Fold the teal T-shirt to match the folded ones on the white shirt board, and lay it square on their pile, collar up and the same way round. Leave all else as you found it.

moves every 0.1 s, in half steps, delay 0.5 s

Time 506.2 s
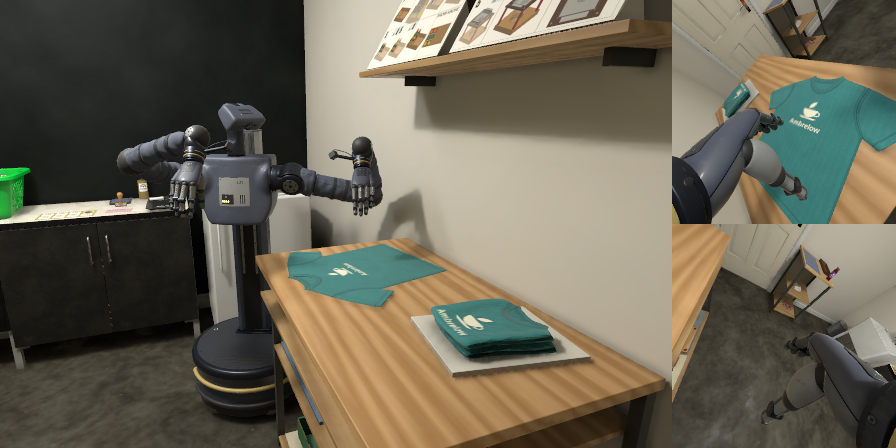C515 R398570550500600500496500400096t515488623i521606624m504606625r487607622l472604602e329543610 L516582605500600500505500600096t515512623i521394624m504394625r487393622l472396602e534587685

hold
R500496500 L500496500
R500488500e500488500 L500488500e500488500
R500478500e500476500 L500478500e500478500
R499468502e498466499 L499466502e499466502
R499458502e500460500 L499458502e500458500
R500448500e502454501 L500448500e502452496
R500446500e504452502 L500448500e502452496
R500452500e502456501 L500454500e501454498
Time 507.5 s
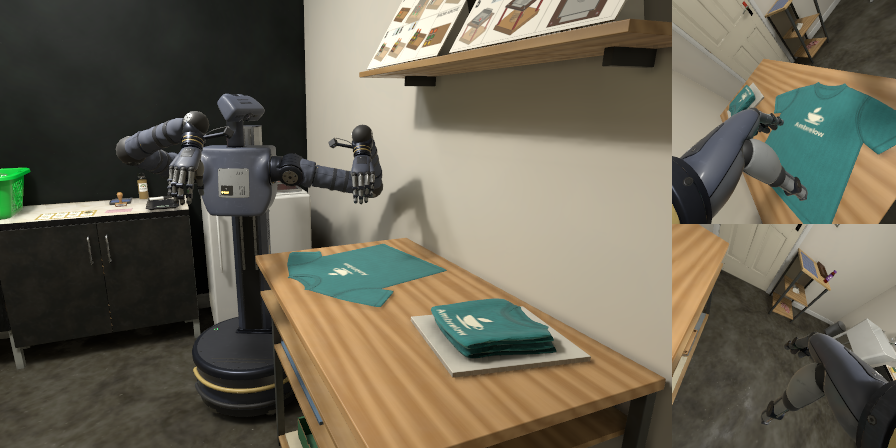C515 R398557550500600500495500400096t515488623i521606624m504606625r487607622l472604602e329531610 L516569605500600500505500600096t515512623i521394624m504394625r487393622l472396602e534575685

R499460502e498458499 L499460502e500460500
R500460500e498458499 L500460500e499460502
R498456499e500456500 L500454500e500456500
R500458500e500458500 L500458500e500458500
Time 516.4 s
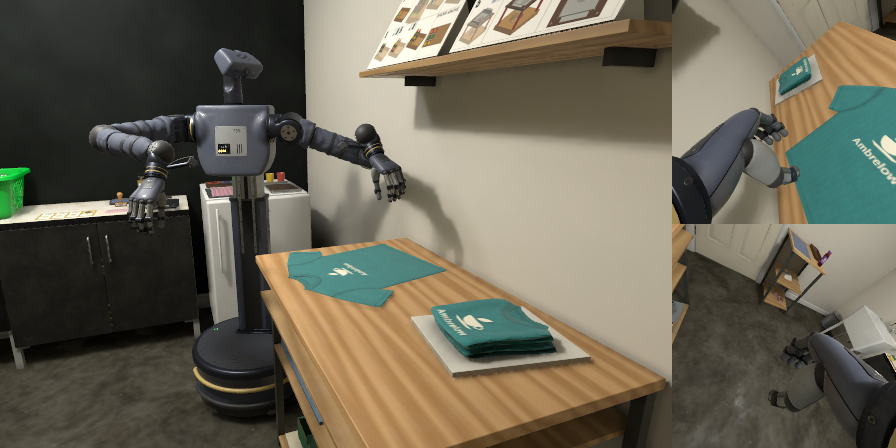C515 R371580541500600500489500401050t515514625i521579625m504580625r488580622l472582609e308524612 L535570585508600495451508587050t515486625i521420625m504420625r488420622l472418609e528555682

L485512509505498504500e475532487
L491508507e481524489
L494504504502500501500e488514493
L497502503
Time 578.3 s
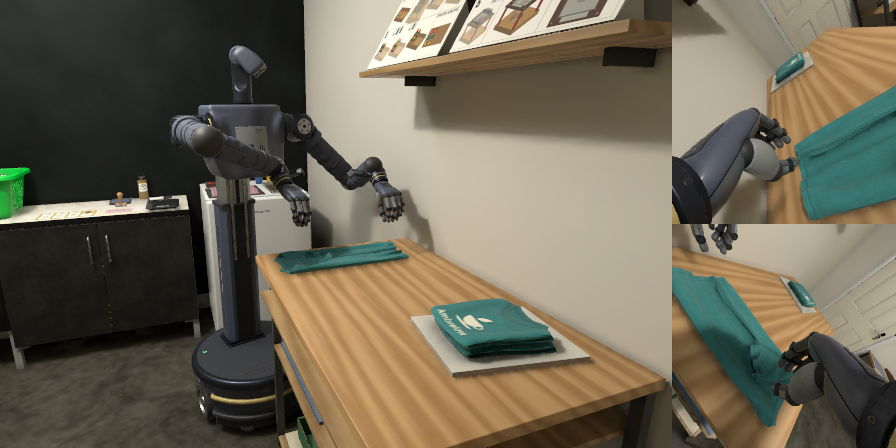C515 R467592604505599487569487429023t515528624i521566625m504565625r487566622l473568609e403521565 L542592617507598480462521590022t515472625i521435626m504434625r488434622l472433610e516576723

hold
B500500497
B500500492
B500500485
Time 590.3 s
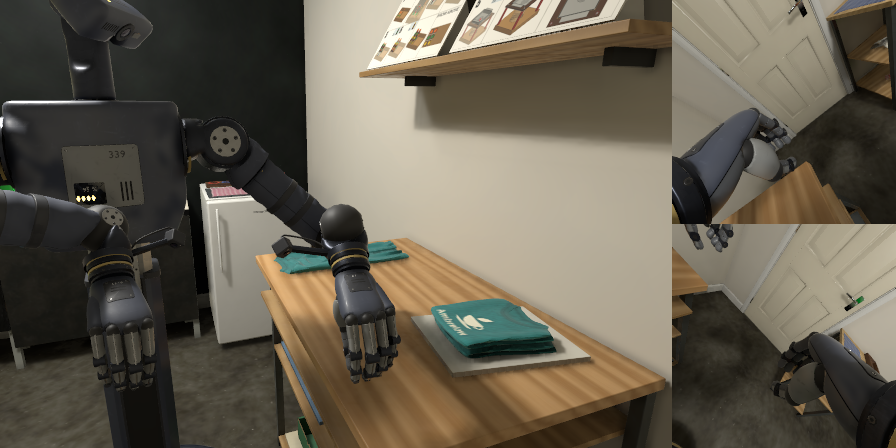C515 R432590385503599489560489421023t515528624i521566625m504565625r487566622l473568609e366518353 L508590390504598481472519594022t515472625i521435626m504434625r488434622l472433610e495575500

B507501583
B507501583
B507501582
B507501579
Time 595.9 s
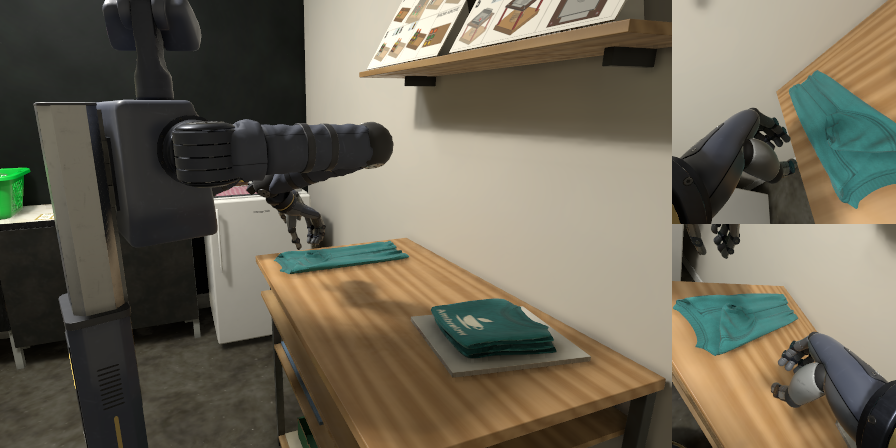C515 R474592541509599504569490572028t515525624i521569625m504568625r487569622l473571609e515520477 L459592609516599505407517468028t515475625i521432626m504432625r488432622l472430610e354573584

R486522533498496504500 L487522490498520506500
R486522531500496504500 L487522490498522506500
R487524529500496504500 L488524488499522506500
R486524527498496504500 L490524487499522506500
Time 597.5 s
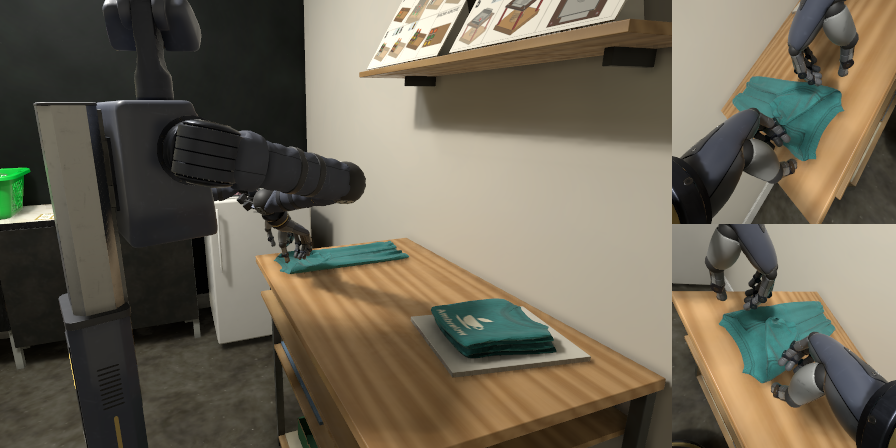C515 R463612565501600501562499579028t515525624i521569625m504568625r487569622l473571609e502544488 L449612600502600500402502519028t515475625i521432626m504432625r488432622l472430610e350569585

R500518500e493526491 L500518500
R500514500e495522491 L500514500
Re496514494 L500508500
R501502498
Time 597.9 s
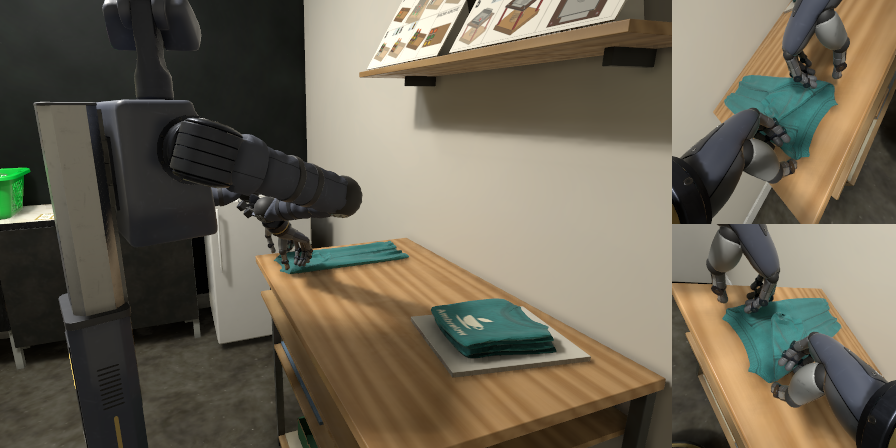C515 R463618565501600501562499579028t515525624i521569625m504568625r487569622l473571609e500551486 L449618599502600499402502521028t515475625i521432626m504432625r488432622l472430610e350571584

hold
hold
R500504500 L498506499i500499499
R500508500 L498508499
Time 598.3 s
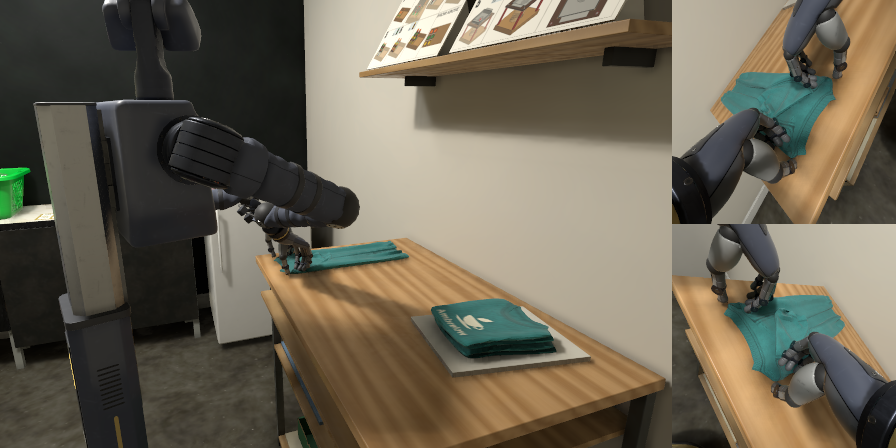C515 R463621565501600501562498579028t515525624i521569625m504568625r487569622l473571609e499555484 L450621600502600499402502521028t515475625i521432626m504432625r488432622l472430610e351572583

Rm499500500
Ri501500501 Lm500499501
hold
Rm500501501
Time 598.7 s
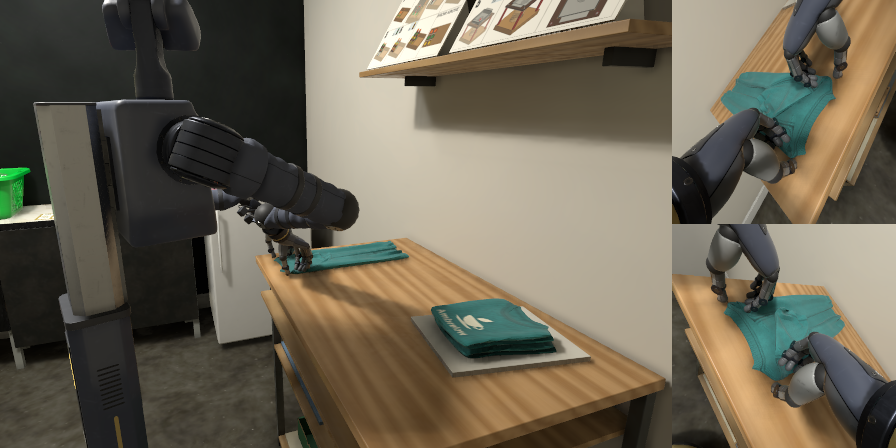C515 R463621565501600501562498579028t515525624i521569625m504568625r487569622l473571609e499555484 L450621600502600500402502521027t515475625i521432626m504432625r488432622l472430610e350572583

Rt500505500i500496500m500497501r500496500l500496500 Lt500495500i500502501m500503501r500505500l500505500
R499506502i500494500m500496501r500495500l500495500 L501506498t500494500i500503501m500504501r500506500
R501506503t500505500i500494500m500495500r500495500l500495500e495514496 L503506499i500503501r500506500l500506500
R503506503t500505500i500494500m500495500r500495500l500495500e496514494 L503508499t500495500i500505500m500505500r500506500l500506500
Rt500505500i500493500m500495500r500495500l500494500 L503508499t500495500i500506500m500505500r500506500l500506500
R503508503t500505500i500493500m500495500r500495500l500494500 L503508499t500495500i500506500r500506500l501506500
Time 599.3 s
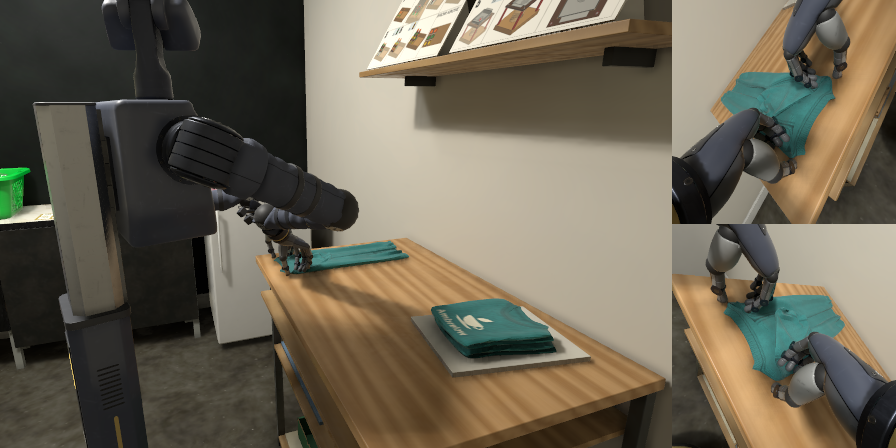C515 R463621565501600502562498579027t515525624i521568626m504568625r487569622l473571609e499555484 L449621599502600500402502521028t515475625i521432625m504432625r488432622l472430610e350572583

R503508503t500505500i500493499m500495500r500495500l500494500 L503506499t500495500i500506500m500504501r500506500l501506500
R501506503t500505500i500492499m500495500r500495500l500494500e497508497 L503506499t500495500i500506500m500504501r500506500l500506500
R501506503t500505500i500493499m500495500r500495500l500494500e495514496 L504508500t500494499i500507499m500504500r500506500l500506500
R503506503t500506499i500494499m500495500r500494500l500494500e495512496 L503508499t500494499i500507499m500505500r500506499l500506500
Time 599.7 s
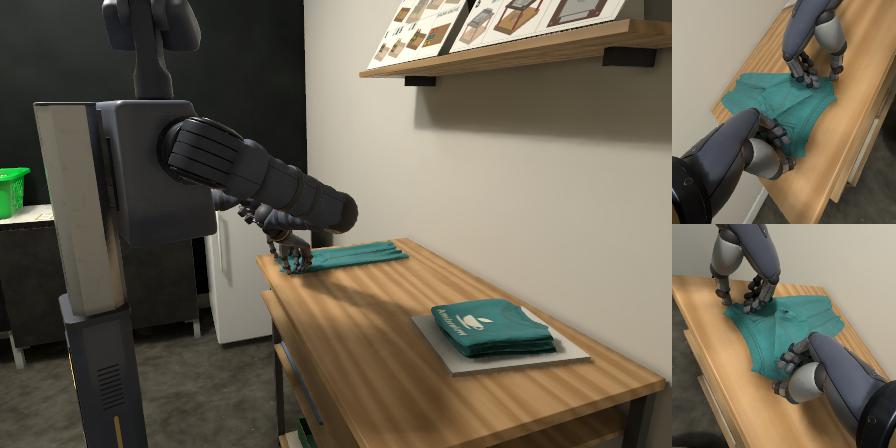C515 R464621566501600502562498579013t515533625i521561626m504561625r487562622l472563610e498557484 L451621599503600500402503521014t515468625i521438626m504438625r488441622l472439610e351573583

Rt500507499i500494498m500495500r500494500l500494500 L503508499t500493499i500507499m500505500r500505499l500505499
R502508501t500504499m500495500r500494500 Li500506499
Ri499499500m500497500r500495500 Lt500498499i500506498m500505500
Rt501519493i498491497m501496498 Li500506498m500505500
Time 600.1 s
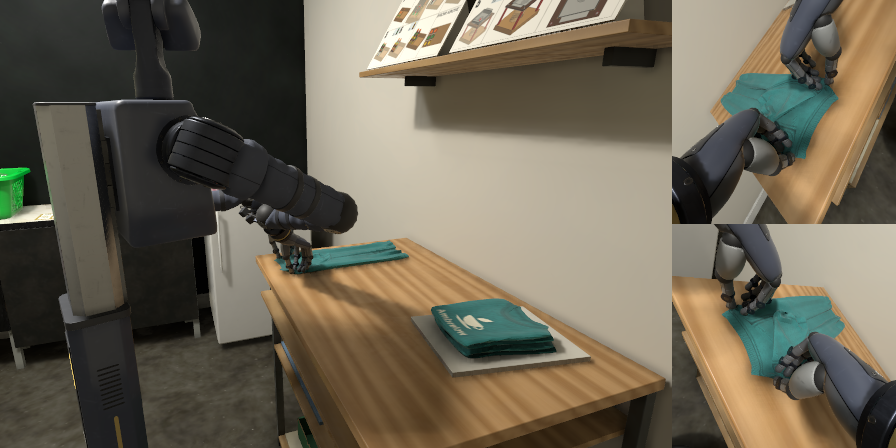C515 R465621567501600502562498578003t515537625i521554626m504556625r487556622l472556610e498558483 L452621599502600500402502521005t515464625i521443626m504442625r488447622l472445610e352573583

Rt503534485i498484493m501492496 Lt500495499i500502499m500501500
Rt506544475i498477488m501489493 Lt501480493i499508497m501502498
Rt506543476m501489494 Lt503465485i498516493m501506496
Lt505457476i497523489m501510495
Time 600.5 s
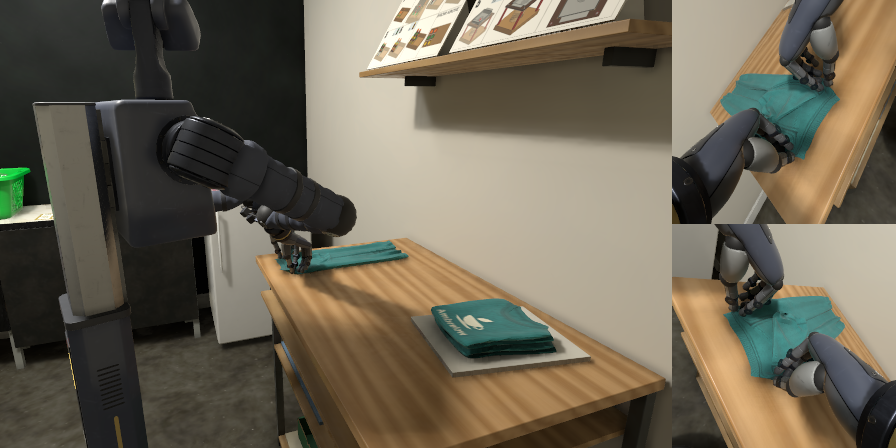C515 R465621567501600502562498579001t515536626i522551626m503552626r487548622l472550610e498558483 L452621599502600500402502521001t515463626i521448626m504447625r488453621l472451609e353573583

Li498523488
Rt507531480 L502506501i498524488
Rt506528482 Lt506459477
L500506500500502500500m501510495
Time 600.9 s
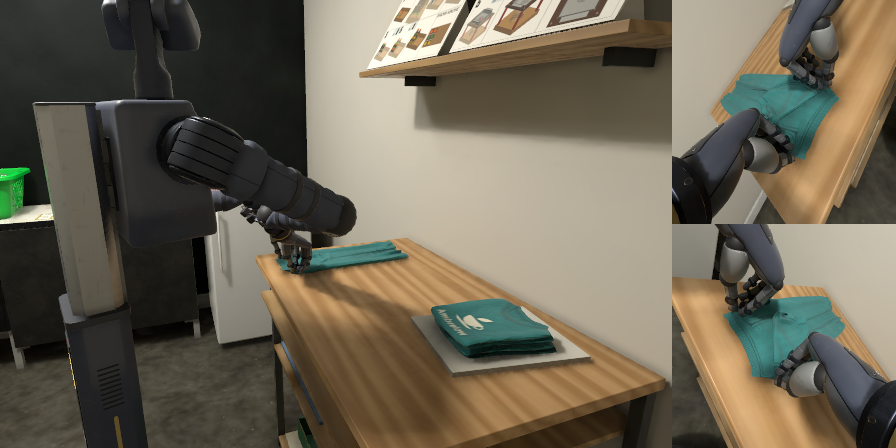C515 R465621567501600502562498579000t514539625i519552626m503552625r487547622l472549610e498558483 L452621599502600500402502521000t515462625i521448626m504448625r488453621l472451609e353573583

L500506500
Ri497479489
hold
hold
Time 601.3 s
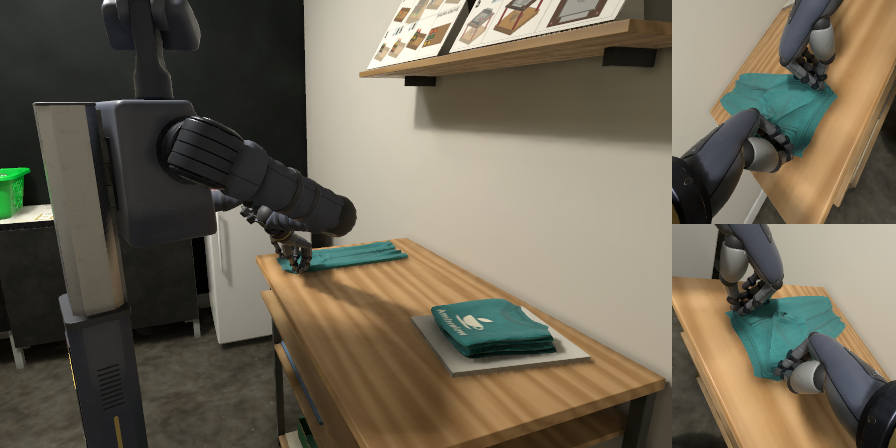C515 R465621567501600502562498579000t514552621i521549625m504548623r487547622l472549610e498559483 L452621599502600500402502521000t514459624i522449626m504449625r488453621l472451609e353573583

R500498500 L500498500
R500488500 L500490500
R500480500 L500482500
R500472500 L500474500t506466479
R500468500 L500466500
R500466500 L500464500
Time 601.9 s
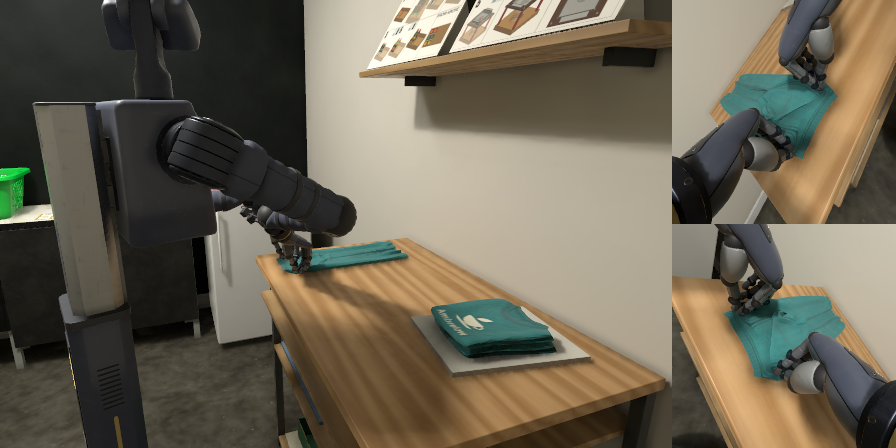C515 R465621567501600502562498578000t514552620i522549625m504548623r487547622l472549610e498558483 L452621599502600500402502522000t514458624i522449626m505447625r488453621l472451609e353573583

R500466500 L500464500
R500466500 L500466500
R498468499t505524486i497482491m501493497r500504500l501503500 L501468498
R500470500 L501472498
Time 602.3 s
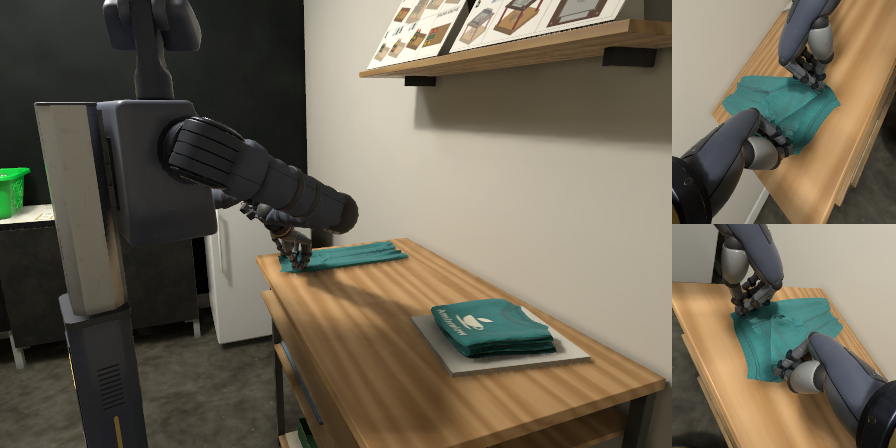C515 R465617567501600501562498578000t514553620i522549625m504549623r487547622l472549610e499556484 L452617599502600500402502522000t514452623i522453624m505446626r488453621l472451609e352571585

R500476500t505520488i497484492m501494497 L500476500
R498480499t503511493i499490496m500497499 L500480500
R500488500t501506496i500493498m500499500 L500488500
Rt500501498i499496499m500500501
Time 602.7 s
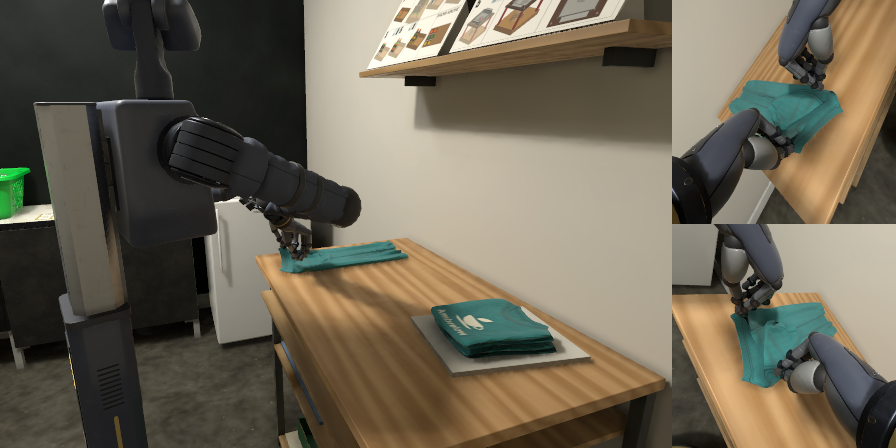C515 R465609567501600501562498579000t514553620i522549625m504549623r487547622l472550610e501552484 L452609599502600500402502522000t514452623i522453624m505446626r488453621l472451609e352569587

Rt499493501i499500500m500502502
Ri499500500
Ri500501500m499503502l500501500
R500504500t498490501i501505501m499508502r500505500l499505500 L500506500
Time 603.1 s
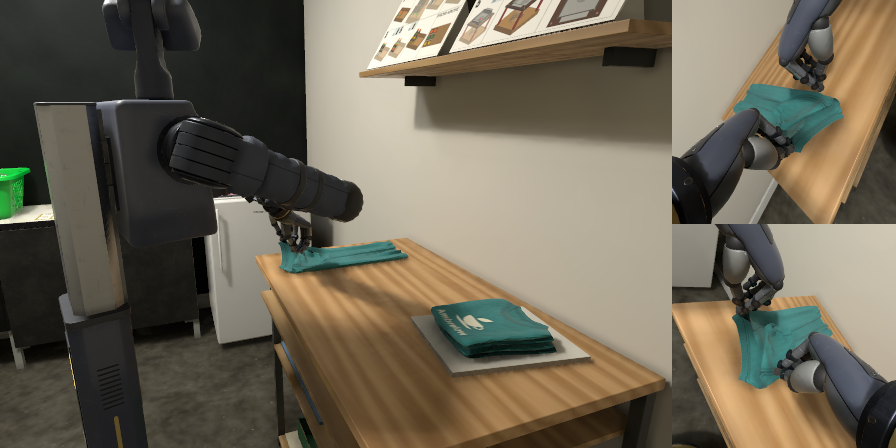C515 R465604567501600501562498579000t514552620i524549625m503549623r487551622l473552610e501550485 L452604599502600500402502522000t514452622i522453624m505446626r488453621l472451609e352567588

R500506500t498481502i501514503m498513503r500514501l497512500 L500512500
R502508501t498474502i502517503m498522504r500517500l499516500 L501518498
R501510503i501519502m500514501l500511500 L501520498
R501512503t500490501i500514501m500510500r501505499l501508500 L501522498
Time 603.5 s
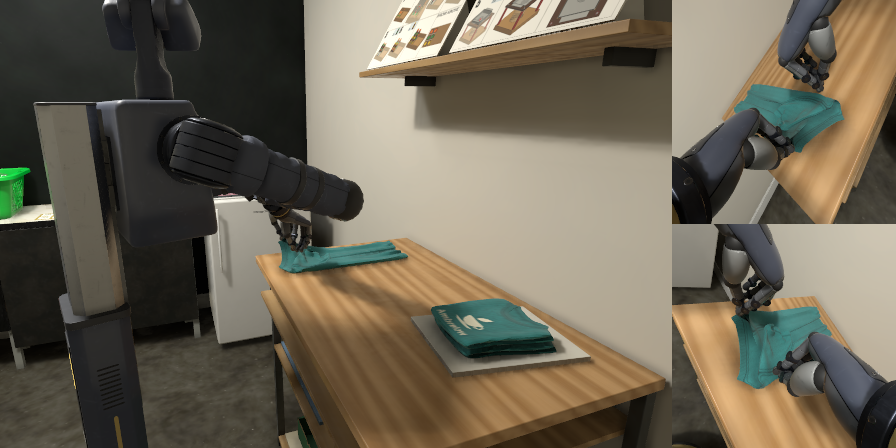C515 R465604567501600501562498579000t514548620i523550626m504547624r487551622l473552610e501550485 L452604599502600500402502522000t514452622i522453624m505446626r488453621l472451609e352567588

R501512503t501497501i499505498m501504499r500503499l501504499 L500524500
R502512501t502500501i498504498r500502500 L500526500
R502514501i499503498m501501500 L500526500
R502514501i499504499m501500500 L501526498
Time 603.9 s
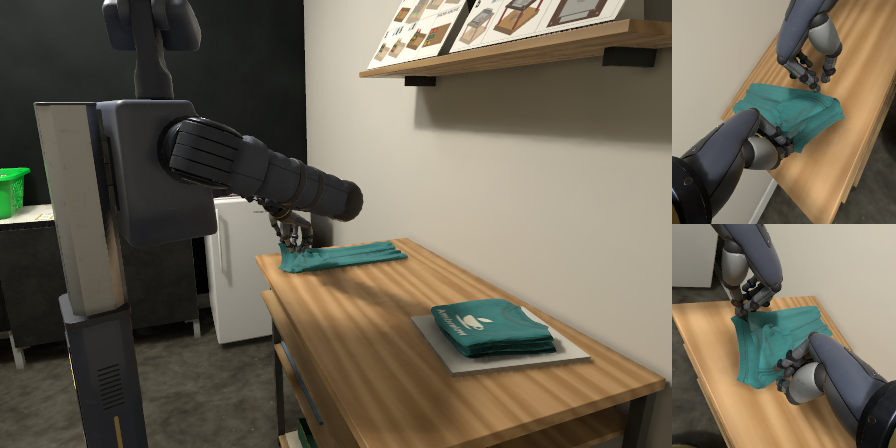C515 R465606567501600501562498579018t512528622i524560628m502564627r487565622l471566610e501551485 L452607599502600500402502522000t514452622i522453624m505446626r488453621l472451609e352568587

R502512501t501501501 L498526499
R501512503i499500499 L500524500
R501510503t501501501m501499499 L501520498
R500508500 L501518498
